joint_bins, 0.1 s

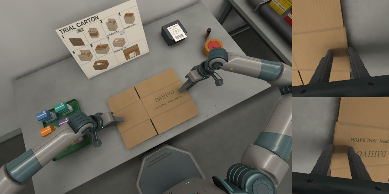R joints 96 69 -90 116 -72 78 -132, 511 -311 40, 1 36 -93, 3 93 36, 39. L joints 109 41 -110 118 -73 58 -112, 525 99 32, -1 -35 -94, 4 94 -35, 39. Torso joints 524. Base. Camera 349 -12 807, 28 -11 -95, -47 -88 -4

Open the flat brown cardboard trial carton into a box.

128 128 130 126 133 129 126 72 127 132 131 129 131 125 124 72 128 128 128 128
